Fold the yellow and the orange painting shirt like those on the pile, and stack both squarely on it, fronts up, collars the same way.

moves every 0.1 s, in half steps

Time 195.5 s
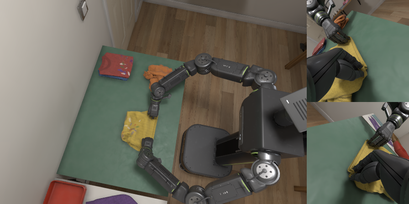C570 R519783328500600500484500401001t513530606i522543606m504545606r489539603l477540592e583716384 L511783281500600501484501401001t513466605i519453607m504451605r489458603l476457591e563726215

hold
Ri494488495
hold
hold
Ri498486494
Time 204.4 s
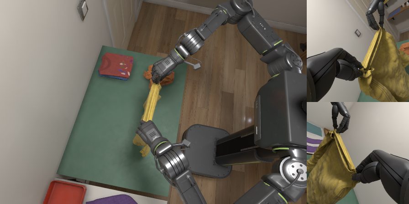C570 R514671331475595482421469447001t510532605i514545606m504545607r489538603l477540592e597641404 L504671281483595526553531421000t511463604i520453606m503450605r490461601l476458591e564665195

hold
hold
hold
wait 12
R506498500 L507498499500498500500
R510500499500502500500 L511500498
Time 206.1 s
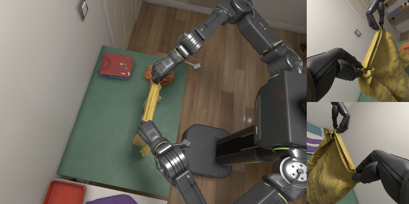C570 R514671331475595482421469447001t510532605i514545606m504545607r489538603l477540592e597641404 L504671281483595526553531421000t511463604i520453606m503450605r490461601l476458591e564665195

R520500498500504500500 L520500495
R527502497 L527502494500496500500
R534502496501504501500 L534502493500494500500
R538504495501506501500 L540502493500494500500
R543504493500506500500 L543504491500494500500
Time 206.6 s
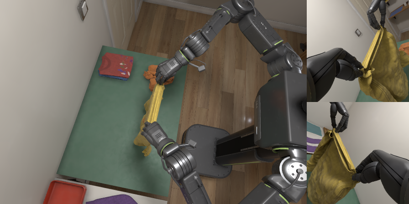C570 R519671330474595483420469449001t510532605i514545606m504546607r489539603l477540592e599641406 L509671280482595525555531423000t511463604i520453606m503450605r490461601l476458591e567665192

R544504492500508500500 L546504491500494500500
R544504492 L544504489500494500500
R543504493500506500500 L543504491500494500500
R540504493500506500500 L539504492500494500500
R536504494e508496503 L536504494
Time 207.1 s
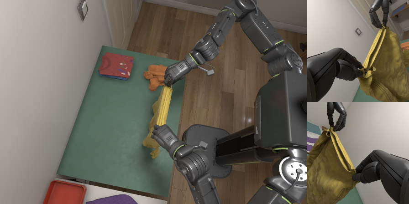C570 R528672328473595484418468453001t510532605i514545606m504546607r489539603l477540592e602641408 L518673278481595525559531425000t511463604i520453606m503451605r490461601l476458591e572665187

R526502495501504499500 L529502496500496500500
R519502497 L520500495
R511500498 L511498498
hold
R504498502
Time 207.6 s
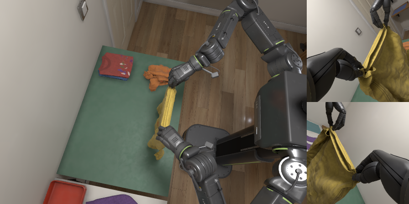C570 R531673327473595485417469454001t510532605i514545606m504546607r489539603l477540592e603640409 L522673277480595524560531426000t511463604i520453606m503451605r490461601l476458591e574665185

hold
hold
hold
hold
B492500500
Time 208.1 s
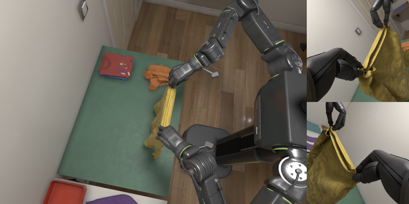C570 R531673328473595485417469454001t510532605i514545606m504546607r489539603l477540592e603640409 L522673277480595524560531426000t511463604i520453606m503451605r490461601l476458591e574665185

B477501500
B462501500
L520490495500500503500 B454501501
B455501501
L504498499 B465501500
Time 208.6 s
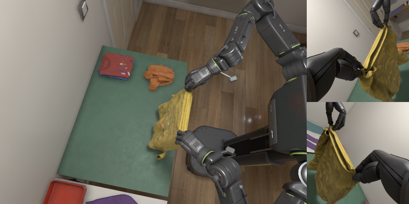C570 R551672323472595485417469454001t510532605i514545606m504546607r489539603l477540592e621640405 L542672272480595524560532426000t511463604i520453606m503451605r490461601l476458591e593664181

B482501500
hold
hold
hold
hold
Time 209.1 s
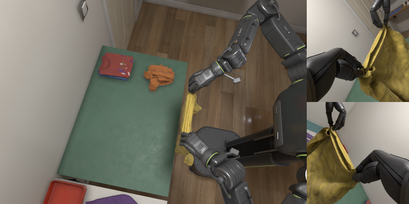C570 R552674323474595485417470454001t510532605i514545606m504546607r489539603l477540592e625640404 L542674272481595524560531426000t511463604i520453606m503451605r490461601l476458591e596665180

hold
hold
hold
hold
hold
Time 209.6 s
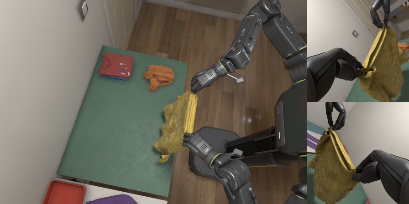C570 R554673322473595485417469454001t510532605i514545606m504546607r489539603l477540592e625640404 L544673272480595524560531426000t511463604i520453606m503451605r490461601l476458591e597665180

hold
hold
hold
hold
R501504501 L501504501
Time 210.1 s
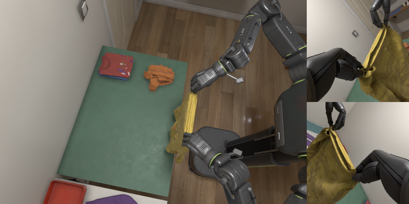C570 R554673322473595485417469454001t510532605i514545606m504546607r489539603l477540592e625640404 L545673271480595524560531426000t511463604i520453606m503451605r490461601l476458591e597665180

R501508501 L501508501
R504514502 L504514502
R508520503 L507520502
R510526502 L508526503
R510530502 L508528503
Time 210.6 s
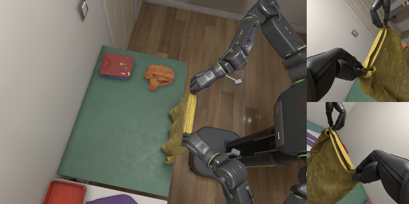C570 R554676322473595485417469454001t510532605i514545606m504546607r489539603l477540592e625642404 L545676272480595524560531426000t511463604i520453606m503451605r490461601l476458591e597666180

R508530503 L507530502
R506530503 L504530502
R500530503 L499528501
R494528503 L493528501
R483526505 L484526504
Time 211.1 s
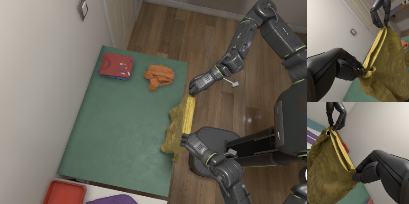C570 R555683323473595485417469454001t510532605i514545606m504546607r489539603l477540592e625646405 L545683272480595524560531426000t511463604i520453606m503451605r490461601l476458591e598668179

R476526506 L474526505
R467526508 L467526506
R460528510 L461528508
R457528509e482510489 L457528509500500500500
R456528511e481510488 L454528509
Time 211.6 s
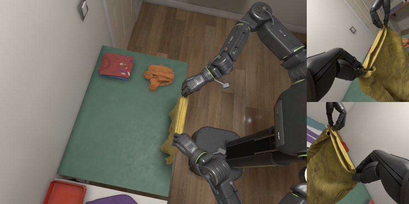C570 R547689324473595485417470454001t510532605i514545606m504546607r489539603l477540592e622649403 L537689274481595524560531426000t511463604i520453606m503451605r490461601l476458591e596671182

R456530511e478508485 L456528508
R457530509 L459530508
R460534510 L460534507
R460536510 L460536507
R457538509 L459540508499500501500
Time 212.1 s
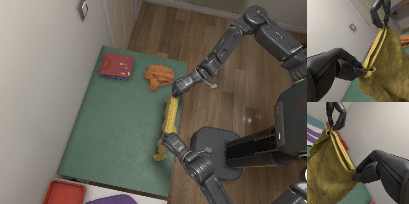C570 R538696326473595485417470454001t510532605i514545606m504546607r489539603l477540592e618651400 L528696276481595524560531426000t511463604i520453606m503451605r490461601l476458591e592674187

R456542508 L456542508497500500500
R454546509501500499500 L454546509
R453550511 L451548509
R451552512 L451550509499500499500
R450552511501502499500 L451552509496500498500
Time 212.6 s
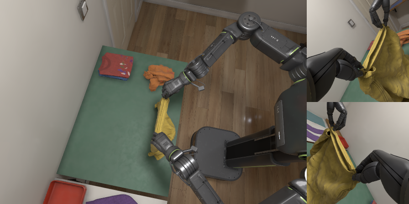C570 R527706328474596486417471453001t510532605i514545606m504546607r489539603l477540592e612655395 L517706278482596523560529426000t511463604i520453606m503451605r490461601l476458591e588679194

R453552511503502497500 L453552511
R453550511 L454550509496498498500
R456548511503500497500e464510457 L457548509
R459546508e466508457 L459546508496500498500e477512546
R461540508503500497500e469512458 L461542508
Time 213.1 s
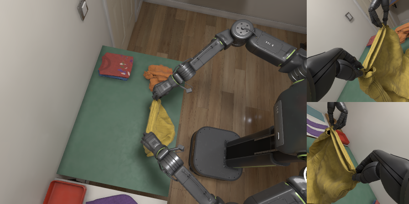C570 R517718330477596487416474453001t510532605i514545606m504546607r489539603l477540592e606659387 L507718280484596521561526425000t511463604i520453606m503451605r490461601l476458591e584683203

R466536507e475516461 L464536506497500500500
R473532506 L473532506
R477528505501502499500 L477526505499498499500
R484518504 L484520504
R490512501 L489512502
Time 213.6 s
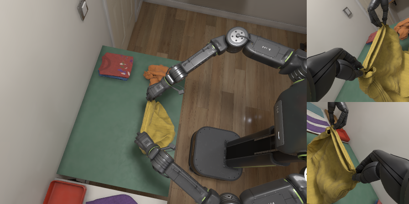C570 R511725331479597488415476453001t510532605i514545606m504545607r489539603l477540592e602662381 L501725281485597520561525425000t511463604i520453606m503451605r490461601l476458591e581684211

R497506503500500500500
R501502501 L500500500499500501500
hold
hold
hold
hold
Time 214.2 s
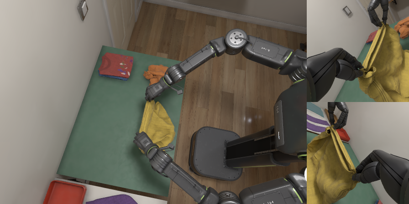C570 R510726332479597488415476453001t510532605i514545606m504546607r489539603l477540592e601663380 L500726281485597519561524425000t511463604i520453606m503451605r490461601l476458591e581684212

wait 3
R503496500e497504497 Le497506503
Re499506499 Le497510503
Re499510501 L503496500e496514501
Re500514503 Le494516500
R506496500e501518504 Le494520500
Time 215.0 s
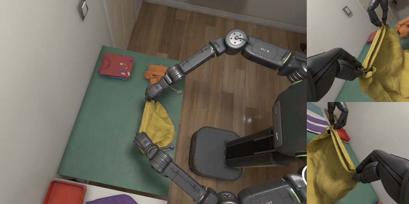C570 R509725332479597488415475453001t510532605i514545606m504545607r489539603l477540592e601664380 L500726281485597519561525425000t511463604i520453606m503451605r490461601l476458591e580686211

Re503520506 Le493524498
Re503524506 Le493526498
Re501526504 Le493530498
Re501528504 Le492530500
Re503530503 Le492532500
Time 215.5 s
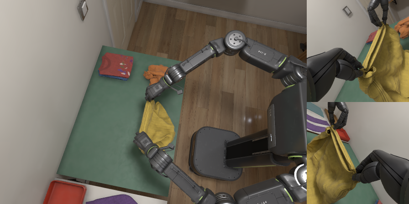C570 R510725332479597488415476453001t510532605i514545606m504545607r489539603l477540592e602669382 L500725281485597519561525425000t511463604i520453606m503451605r490461601l476458591e579691210

Re503532503 Le493532501
Re501532501 Le493530501
Re501532501 Le491530502
Re500530500 Le493528504
Re501530499 Le493528504
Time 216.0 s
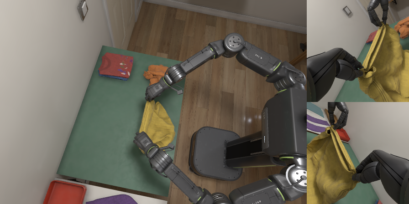C570 R510725332479597488415476453001t510532605i514545606m504545607r489539603l477540592e603674383 L500725281485597519561524425000t511463604i520453606m503451605r490461601l476458591e578698209

R503500500e500526497 Le494524505
Re500524497 L504500499e494522505
Re500520497 Le494516505
hold
Re497514497 Le497508506
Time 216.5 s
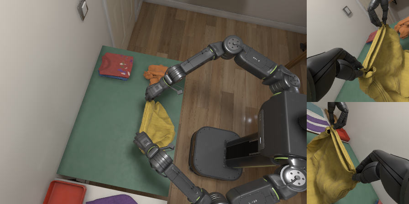C570 R510726332479597488415476453001t510532605i514545606m504545607r489539603l477540592e604678384 L500725281485597519561524425000t511463604i520453606m503451605r490461601l476458591e577702209

hold
hold
hold
hold
hold
R506500500 L504500499 B501500500
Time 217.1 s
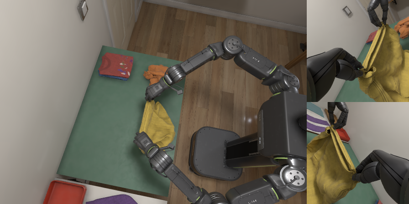C570 R510725332479597488415476453001t510532605i514545606m504545607r489539603l477540592e604679384 L500725281485597519561524425000t511463604i520453606m503451605r490461601l476458591e577703209

R508500500 L507500499 B502500500
R511500500 L510500499 B503501500
R513498502 L511500500 B504501500
R514498501 L514498498 B505501500
R517498501 L517498498 B506501500
